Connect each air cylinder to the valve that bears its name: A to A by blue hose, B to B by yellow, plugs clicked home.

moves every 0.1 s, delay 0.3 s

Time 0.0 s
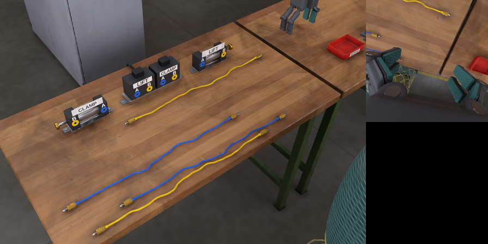C546 R601701565500600501580500561112e715629527

hold
B500500503
B500500510
B500500521
R498500499 B500500532
B500500542
R498500499 B500500551
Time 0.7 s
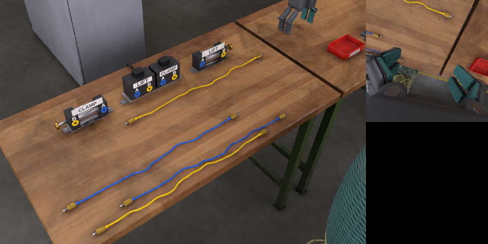C546 R598701564499600501578500562112e713629528

B500500559
B500500566
R498499499 B500500571
B500500576
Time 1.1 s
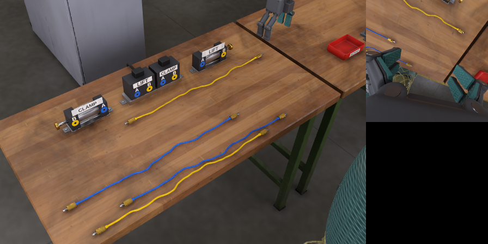C546 R578701557499600501571500570112e696629534

B500500579
B500500581
R500500499 B500500581
B500500579
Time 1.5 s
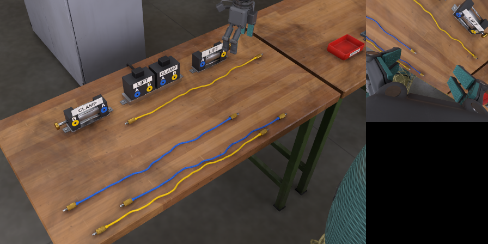C546 R539701535499600501552500585112e663629540

B500500576
B500500573
B500500567
B500500560
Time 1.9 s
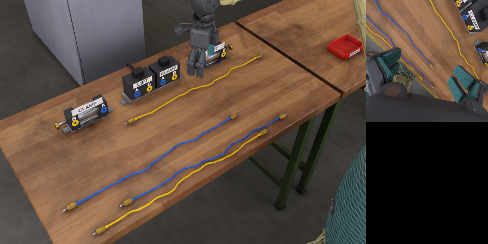C546 R507701504499600501530500595112e627629539

R501499500 B500500552
B500500543
R501500501 B500500533
R501500501 B500500523
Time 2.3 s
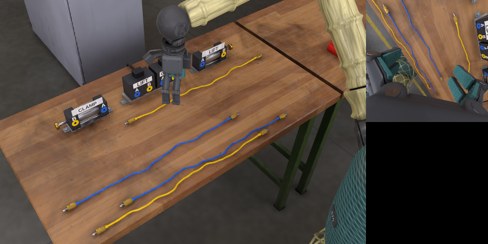C546 R488701474499600501511500599112e596629531

B500500512
R502499501
hold
hold
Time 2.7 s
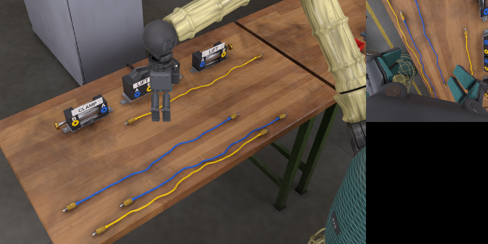C546 R481701459499600500502500600112e582629524

hold
hold
R499502502500499500460
R497504505500498500460
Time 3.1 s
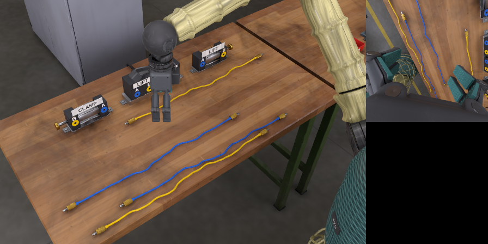C546 R481701459499600500502500600112e582629524

R494510511500496500460
R491515517500494500460
R486522525500492500474
R482527532500490500500e491522515
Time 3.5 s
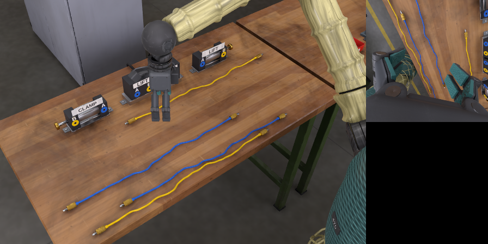C546 R480702461499600500501500600100e581630525

R479532538500487500500e489527518
R477536542500486500500e489529518
R476539544500485500500e488529516
R475541544500484500500e488529514
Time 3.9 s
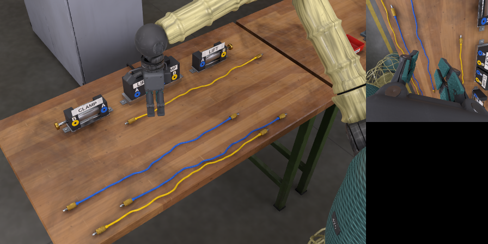C546 R474713473500600500487500599050e579636530

R476541543500485500500e487529512
R477540541501486501500e488528510
R479538537501486501500
R482534530500488501500
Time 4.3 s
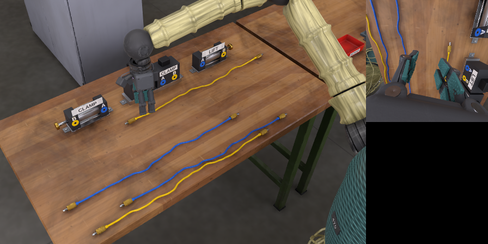C546 R465728490500600500467501594050e573649537

R486527523500491501500
R490521517501493501500
R494513510501495501500
R496507504
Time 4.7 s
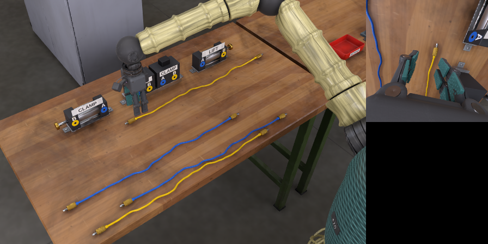C546 R455746507501600500448501585050e568660540

R499503501500499501500
hold
hold
hold
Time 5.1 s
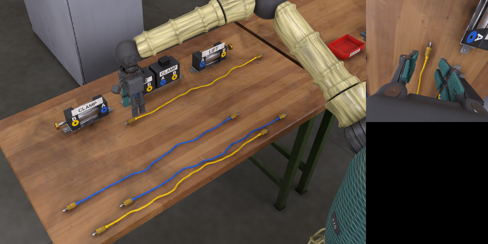C546 R453751512500600500443500582050e566664540

R500499499
hold
R500498498
hold
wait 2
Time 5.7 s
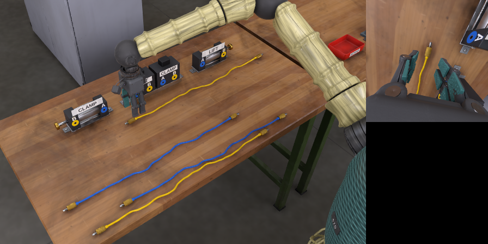C546 R453751512500600500442500582050e566664541

R500512499500498500480e496507502
R499523499500496500500e494511502
R499528500500496500500e494512502
R500524500e495510501
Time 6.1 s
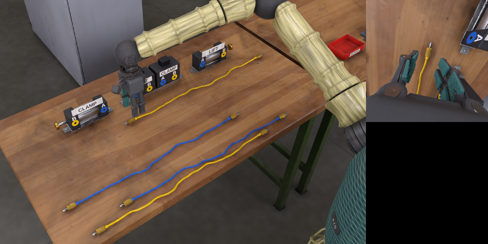C546 R452751511499600500442500581049e566664541

R501517499500499500500e496507501
R501511499
R500506499
hold
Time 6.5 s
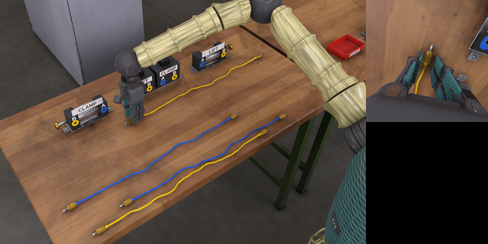C546 R452763512500600500438500579030e563668541

hold
hold
R500501499
R500502500
R500499499
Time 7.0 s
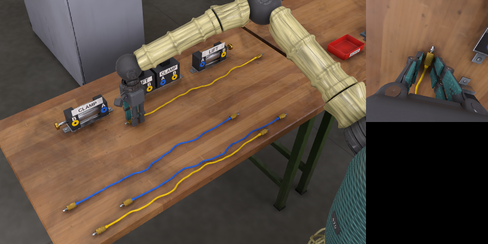C546 R452765511500600500438500579030e562669541

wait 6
R500500499
R499501499500500500470
hold
hold
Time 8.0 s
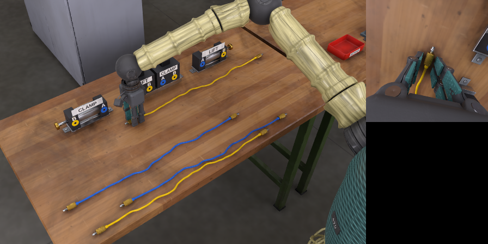C546 R452765511500600500438500579030e562669541

hold
hold
hold
hold
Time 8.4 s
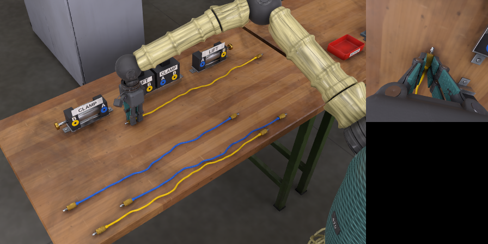C546 R452765511500600500438500579014e562669541

hold
R500497499500501500500
R500494498500503500500
R499488497501507500500
R497483495501510500500
R493479491500515500500
R489479488500520500500
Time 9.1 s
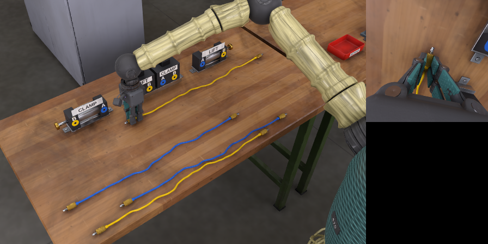C546 R452764511500600500440500580014e562669541

R484480483500524500500e486488482
R481483478500527499500e482489478
R477489473500529499500e477490473
R474493471501530500500e474491469
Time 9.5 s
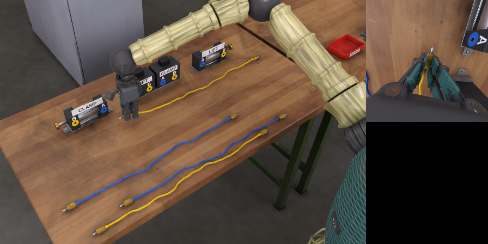C546 R448755507500600500463500593014e560663537

R473497470501531501500e473493467
R473500469500531501500e473495466
R472501470500530500500e472499465
R471502472500530500500e473502465
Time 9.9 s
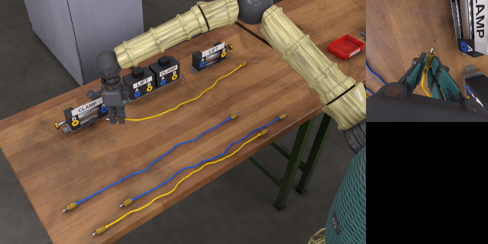C546 R438751496501600500506500600014e551659525

R471505477500529500500e474505467
R472506483501528501500e476508470
R474507490501525501500
R477508497500520501500
